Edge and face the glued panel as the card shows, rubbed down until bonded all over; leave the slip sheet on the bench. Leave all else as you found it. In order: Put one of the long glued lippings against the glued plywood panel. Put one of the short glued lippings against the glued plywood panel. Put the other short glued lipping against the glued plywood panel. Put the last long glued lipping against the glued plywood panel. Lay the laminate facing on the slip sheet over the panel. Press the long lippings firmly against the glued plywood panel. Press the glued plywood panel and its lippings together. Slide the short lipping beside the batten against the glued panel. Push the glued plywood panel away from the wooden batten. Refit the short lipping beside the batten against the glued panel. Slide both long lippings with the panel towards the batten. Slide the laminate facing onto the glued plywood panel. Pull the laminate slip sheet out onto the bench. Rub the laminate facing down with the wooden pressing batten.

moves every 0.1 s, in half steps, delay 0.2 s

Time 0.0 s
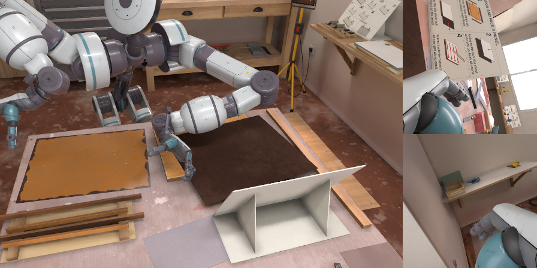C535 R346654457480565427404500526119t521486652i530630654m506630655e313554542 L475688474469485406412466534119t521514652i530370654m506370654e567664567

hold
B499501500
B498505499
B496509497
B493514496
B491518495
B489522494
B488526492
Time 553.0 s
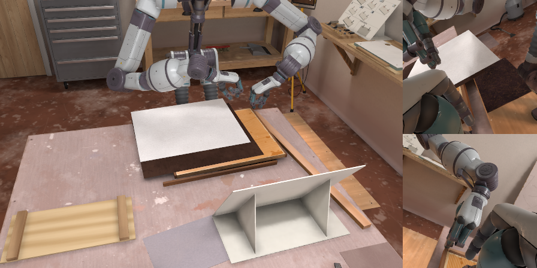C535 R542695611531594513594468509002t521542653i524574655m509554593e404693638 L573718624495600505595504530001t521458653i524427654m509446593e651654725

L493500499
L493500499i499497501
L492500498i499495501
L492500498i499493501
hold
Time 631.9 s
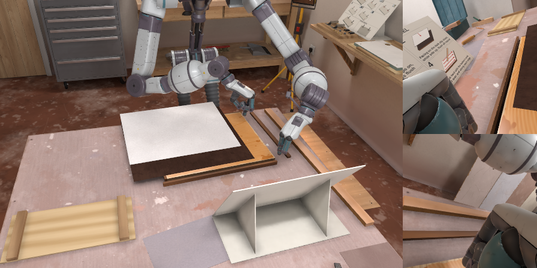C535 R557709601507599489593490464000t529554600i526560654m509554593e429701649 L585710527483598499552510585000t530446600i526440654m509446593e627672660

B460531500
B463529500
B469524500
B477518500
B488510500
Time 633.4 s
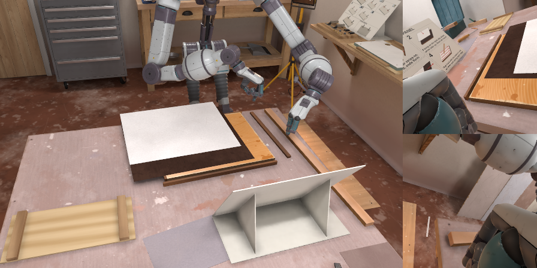C535 R569709629506599489593490464000t529554600i526560654m509554593e441701676 L598710555483598499552510585000t530446600i526440654m509446593e640672687

Le509492500
Le527476499
Le540462499
Le544456497
Le541454496
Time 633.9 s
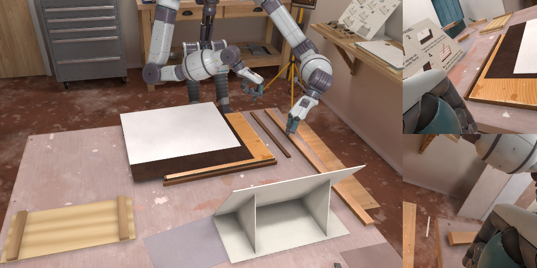C535 R569709629506599489593490464000t529554600i526560654m509554593e441701676 L598709555483599498552510585000t530446600i526440654m509446593e644668687

Le538454495
Le529462496
hold
hold
hold
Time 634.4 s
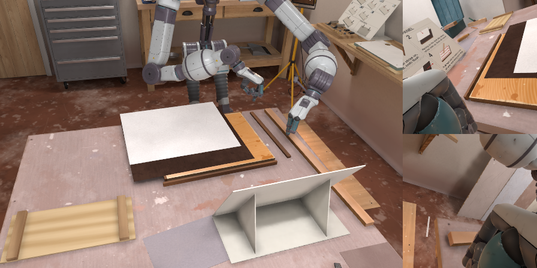C535 R569709629506599489593490464000t529554600i526560654m509554593e441701676 L598710555483599498552510585000t530446600i526440654m509446593e653658686

hold
Re485486472
Re471474445
Re469468437
R499500498e470466439
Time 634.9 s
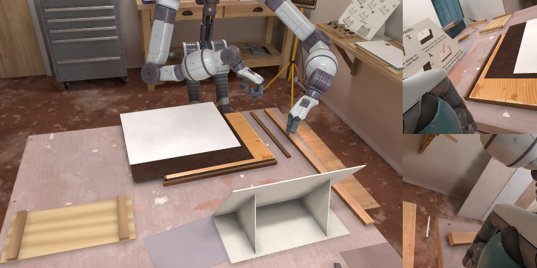C535 R569709629506599488593490464000t529554600i526560654m509554593e438698670 L598709555483598498552510585000t530446600i526440654m509446593e653658686

R501498497e472462440
Re480470454
hold
hold
hold
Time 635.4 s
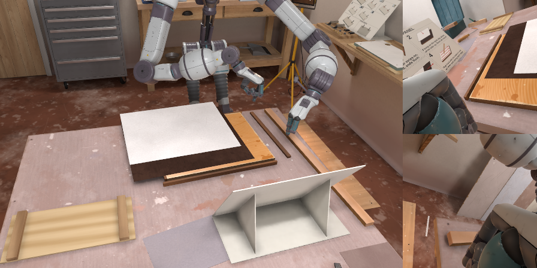C535 R569709629506599489593490464000t529554600i526560654m509554593e433691658 L598710555483598499552510585000t530446600i526440654m509446593e653658686

hold
hold
R501502497498506501500 L501502497500494500500
R503504494496514502500 L502504495500488500500
R510508490495526503500 L502508490500480500500
R515510485494536506500 L503512485500470500500
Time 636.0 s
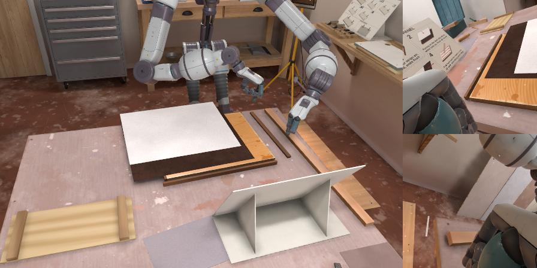C535 R569709628506599488592490461000t529554600i526560654m509554593e434692659 L598710555483598498549510586000t530446600i526440654m509446593e653658686

R516512483492542506500 L504516482499464498500
R517514482490544507500 L503516480499460498500
R517514482490546507500e572524529 L502516478497458499500
R517512482490546507500 L503514480497460499500
R516512480491544509500 L502516483499462498500
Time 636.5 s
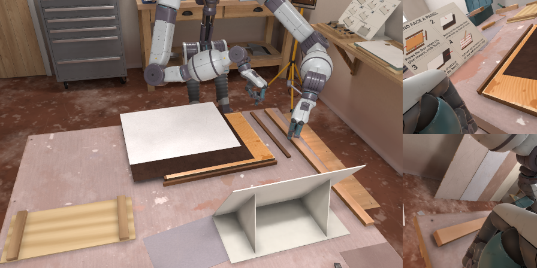C535 R573712623496598483573491432000t529554600i526560654m509554593e450700669 L599713550484598493521510597000t530446600i526440654m509446593e649663688

R516512483491540509500 L502512483499466498500
R514508488492530506500 L502510487499474498500e479516495
R510506493493518504500 L500506491499484498500
R503502496496508502500 L500502496499492498500
hold
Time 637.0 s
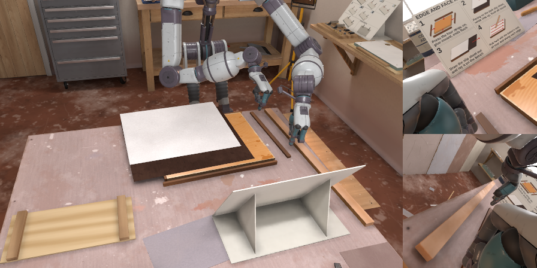C535 R576715619484597481546490412000t529554600i526560654m509554593e466703674 L600716545486598489491510599000t530446600i526440654m509446593e643669687

R500500500
hold
hold
hold
R500502500 L500504500
R499508498 L498508501
